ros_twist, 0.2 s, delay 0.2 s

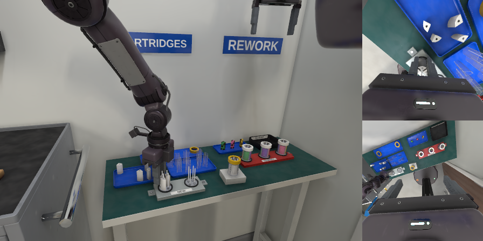R 443 30 496, 0 0 -100, 0 -100 0, 110. L 327 389 42, 0 0 -100, 85 -52 0, 20. Base. Camera -216 367 439, 94 -8 -34, -8 -100 2

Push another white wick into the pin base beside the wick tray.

right_twist: {linear: {x: 0.000, y: 0.000, z: 0.000}, angular: {x: 0.00, y: 0.00, z: 0.00}}
right_gripper: {position: 0.110}
left_twist: {linear: {x: -0.001, y: 0.002, z: -0.002}, angular: {x: 0.00, y: 0.00, z: 0.00}}
left_gripper: {position: 0.025}
cmd_vel: {linear: {x: 0.000, y: 0.000}, angular: {z: 0.00}}
